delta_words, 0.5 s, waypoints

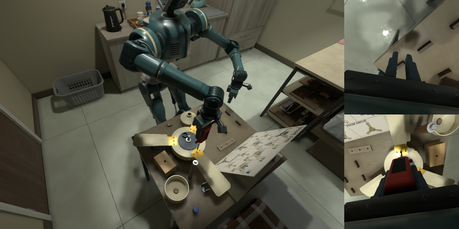R 156 575 382, 0 100 -1, -80 0 -60, 42. L 435 774 790, 1 100 1, -39 1 -92, 18. Base. Camera 1607, 3 77 64, 100 -4 0

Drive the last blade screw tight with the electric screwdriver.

R right 3 down 7 tipaway 0 close 10 L right 0 tipaway 0 B500500500
